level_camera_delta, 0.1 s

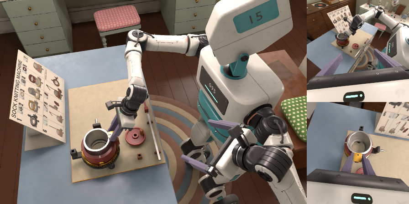R -189 983 586, -46 88 -12, -24 0 97, 31. L 129 730 410, -48 64 60, 63 -22 75, 128. Base. Camera 1161, -1 79 61, 100 2 0

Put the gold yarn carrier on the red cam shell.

R500500500500500500512 L500500500 B500500500
